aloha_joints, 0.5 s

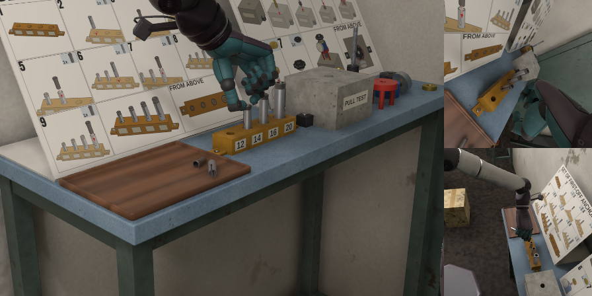R joints 20 43 13 84 129 -78 -80, 505 -217 76, -34 -1 -94, -6 -100 4, 11, tips 17 28 106, 17 66 108, 6 43 74, -10 40 66, -21 39 59. Torso joints 645. Camera 87 649 364, 45 -82 -34, -88 -48 0
[0.342, 0.747, 0.220, 1.468, 2.257, -1.359, -1.388, 0.12, 0.017, 0.028, 0.106, 0.017, 0.066, 0.108, 0.006, 0.043, 0.074, -0.010, 0.040, 0.066, -0.021, 0.039, 0.059, 0.645]

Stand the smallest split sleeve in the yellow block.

[0.138, 0.742, 0.118, 1.552, 2.398, -1.338, -0.481, 0.11, 0.017, 0.028, 0.107, 0.017, 0.065, 0.108, 0.006, 0.043, 0.074, -0.010, 0.040, 0.066, -0.021, 0.039, 0.059, 0.646]
